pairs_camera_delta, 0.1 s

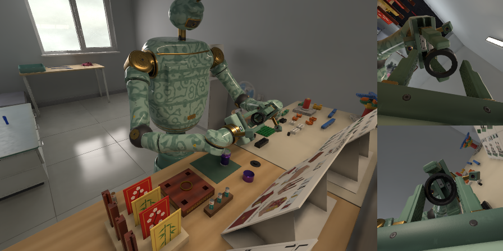R 259 -25 676, 82 -39 41, 45 89 -7, 48. L 269 -26 689, -62 24 -74, 50 -61 -62, 66. Base. Camera 533, 1 -89 -45

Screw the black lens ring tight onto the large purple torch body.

R: position x=+0 y=+0 z=+0 grip=-10 | L: position x=+1 y=+0 z=-1 rotation rx=+0.0 ry=-0.2 rz=-0.1 grip=-40 | base forward=+0 left=+0 turn_left=+0.0
